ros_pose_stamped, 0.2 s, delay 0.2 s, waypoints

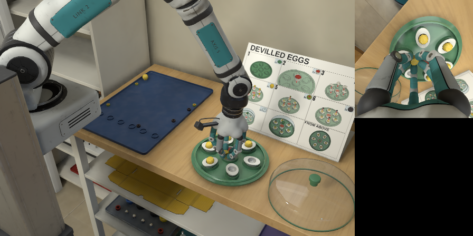R 416 -351 82, -2 8 -100, 100 -7 -3, 19, tips 0 -16 148, 16 -5 147, 11 15 148, -11 15 147, -16 -5 148. Base. Camera -402 -757 867, 66 47 -58, 56 -83 -4
pose: {position: {x: 0.4160, y: -0.3511, z: 0.0817}, orientation: {x: -0.732, y: -0.680, z: -0.017, w: 0.036}}
gripper: {position: 0.0189}
thumb: {thumb_x: 0.0000, thumb_y: -0.0158, thumb_z: 0.1476}
index: {index_x: 0.0165, index_y: -0.0048, index_z: 0.1465}
middle: {middle_x: 0.0106, middle_y: 0.0149, middle_z: 0.1478}
ring: {ring_x: -0.0107, ring_y: 0.0148, ring_z: 0.1475}
little: {little_x: -0.0160, little_y: -0.0053, little_z: 0.1479}
base: {forward: 0.0000, left: 0.0000, turn_left: 0.000}

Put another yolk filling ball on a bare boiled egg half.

pose: {position: {x: 0.4068, y: -0.3794, z: 0.0755}, orientation: {x: -0.732, y: -0.680, z: -0.014, w: 0.034}}
gripper: {position: 0.0041}
thumb: {thumb_x: 0.0000, thumb_y: -0.0097, thumb_z: 0.1453}
index: {index_x: 0.0123, index_y: -0.0033, index_z: 0.1445}
middle: {middle_x: 0.0051, middle_y: 0.0086, middle_z: 0.1439}
ring: {ring_x: -0.0072, ring_y: 0.0090, ring_z: 0.1444}
little: {little_x: -0.0084, little_y: -0.0026, little_z: 0.1447}
base: {forward: -0.0002, left: -0.0003, turn_left: 0.000}
